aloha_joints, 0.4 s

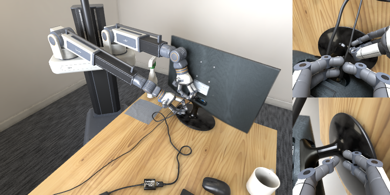R joints -49 73 256 38 -14 135, 581 504 41, 46 76 -47, -18 -43 -88, 6, tips 0 -12 146, 12 11 147, -12 10 147. L joints 32 90 126 -2 -67 -4, 587 515 128, 31 23 -92, -82 -42 -38, 0, tips 0 11 129, 12 -3 130, -12 -9 130. Torso joints 596. Camera 1268 141 680, -79 16 -59, 20 98 -1
[0.560, 1.566, 0.126, -0.031, -1.176, -0.067, 0.00, 0.000, 0.011, 0.129, 0.012, -0.003, 0.130, -0.012, -0.009, 0.130, -0.861, 1.268, 0.256, 0.664, -0.238, 2.348, 0.04, 0.000, -0.012, 0.146, 0.012, 0.011, 0.147, -0.012, 0.010, 0.147, 0.596]

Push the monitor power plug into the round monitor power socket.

[0.564, 1.566, 0.128, -0.029, -1.178, -0.071, 0.00, 0.000, 0.001, 0.122, 0.012, 0.004, 0.126, -0.012, -0.001, 0.126, -0.861, 1.247, 0.260, 0.742, -0.227, 2.261, 0.23, 0.000, -0.012, 0.146, 0.012, 0.023, 0.149, -0.012, 0.045, 0.151, 0.595]
